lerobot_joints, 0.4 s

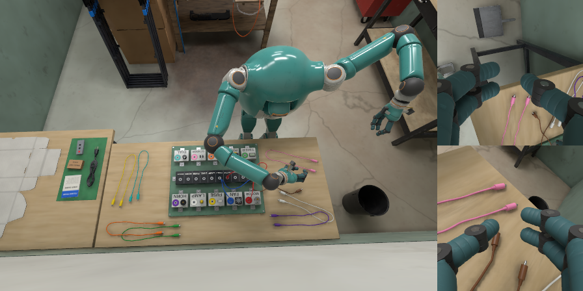R joints 90 43 -63 83 130 -62 -8, 475 69 952, -32 77 -55, 70 58 42, 21, tips 0 -20 146, 12 19 147, -12 18 146. L joints 96 139 -64 133 115 -72 -169, 319 431 1063, 33 -1 -94, 93 -16 33, 21, tips 0 19 146, 12 -18 147, -12 -18 147. Torso joints 432. Base. Camera 730 -334 1951, -38 1 -93, 4 100 -1
{"right_j1.pos": 89.6, "right_j2.pos": 43.4, "right_j3.pos": -63.1, "right_j4.pos": 83.4, "right_j5.pos": 130.0, "right_j6.pos": -62.3, "right_j7.pos": -7.8, "right_grip.pos": 17, "right_thumb_x.pos": 0.0, "right_thumb_y.pos": -19.9, "right_thumb_z.pos": 145.6, "right_index_x.pos": 11.5, "right_index_y.pos": 18.8, "right_index_z.pos": 146.7, "right_middle_x.pos": -11.5, "right_middle_y.pos": 17.9, "right_middle_z.pos": 146.1, "left_j1.pos": 95.7, "left_j2.pos": 139.4, "left_j3.pos": -63.9, "left_j4.pos": 133.1, "left_j5.pos": 114.6, "left_j6.pos": -72.3, "left_j7.pos": -168.5, "left_grip.pos": 16, "left_thumb_x.pos": 0.0, "left_thumb_y.pos": 19.4, "left_thumb_z.pos": 145.6, "left_index_x.pos": 11.5, "left_index_y.pos": -18.4, "left_index_z.pos": 146.5, "left_middle_x.pos": -11.5, "left_middle_y.pos": -18.1, "left_middle_z.pos": 146.7, "t1.pos": 432.4, "forward.pos": 0.0, "left.pos": 0.0, "turn_left.pos": 0.0}

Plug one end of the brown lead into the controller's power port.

{"right_j1.pos": 93.1, "right_j2.pos": 42.1, "right_j3.pos": -68.0, "right_j4.pos": 81.7, "right_j5.pos": 131.3, "right_j6.pos": -60.7, "right_j7.pos": -11.2, "right_grip.pos": 17, "right_thumb_x.pos": 0.0, "right_thumb_y.pos": -19.9, "right_thumb_z.pos": 145.5, "right_index_x.pos": 11.5, "right_index_y.pos": 18.9, "right_index_z.pos": 146.7, "right_middle_x.pos": -11.5, "right_middle_y.pos": 17.9, "right_middle_z.pos": 146.1, "left_j1.pos": 95.7, "left_j2.pos": 139.3, "left_j3.pos": -64.0, "left_j4.pos": 133.1, "left_j5.pos": 114.5, "left_j6.pos": -72.2, "left_j7.pos": -168.5, "left_grip.pos": 16, "left_thumb_x.pos": 0.0, "left_thumb_y.pos": 19.3, "left_thumb_z.pos": 145.7, "left_index_x.pos": 11.5, "left_index_y.pos": -18.5, "left_index_z.pos": 147.0, "left_middle_x.pos": -11.5, "left_middle_y.pos": -18.0, "left_middle_z.pos": 147.3, "t1.pos": 433.2, "forward.pos": 0.0, "left.pos": 0.0, "turn_left.pos": 0.0}
